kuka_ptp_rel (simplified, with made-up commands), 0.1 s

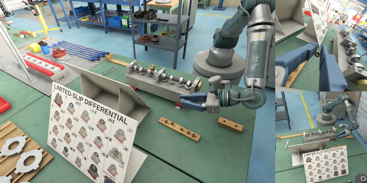R joints -20 44 94 -70 83 -45, 627 -34 141, 15 -94 -32, -98 -18 6, 12. Torso joints 83. Base. Camera 1151 114 633, -61 -46 -64, -56 83 -7

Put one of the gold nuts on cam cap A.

PTP_REL {A1 -0.74, A2 -2.58, A3 3.96, A4 0.40, A5 -0.05, A6 1.46}
GRIP(10.2)
